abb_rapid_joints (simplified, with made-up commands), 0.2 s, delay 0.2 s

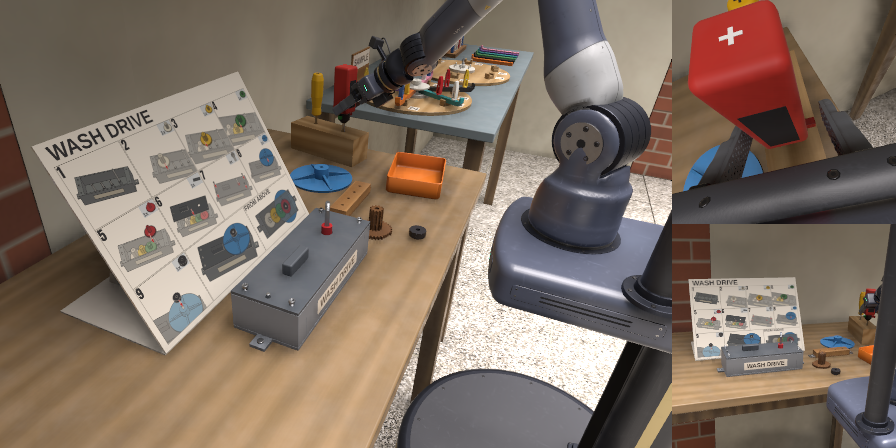R joints 28 37 99 108 14 -120, 586 -223 134, 75 -15 -65, -19 -98 0, 68. Torso joints 496. Base. Camera 154 855 493, 33 -79 -51, -91 -41 4
MoveAbsJ [28.0,36.6,99.3,108.0,13.6,-120.0], v10, fine, tool0;
g_MoveTo 68.0;
Set_torso [495.6];
Set_base [0.0,0.0,0.0];

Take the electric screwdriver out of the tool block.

MoveAbsJ [26.9,33.6,95.2,54.6,13.6,-65.6], v1500, fine, tool0;
